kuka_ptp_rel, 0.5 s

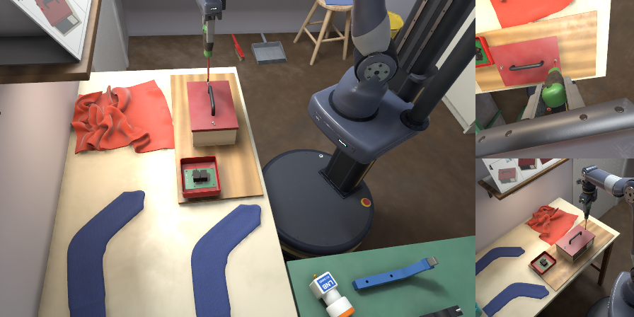R joints 43 32 72 1 77 -27, 415 -330 287, 0 2 -100, -28 -96 -2, 32. Torso joints 501. Base. Camera 857 418 843, -38 -47 -80, -83 55 8

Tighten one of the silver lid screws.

PTP_REL {A1 0.05, A2 -0.32, A3 0.64, A4 -0.30, A5 -0.33, A6 -61.81}
GRIP(0.3)
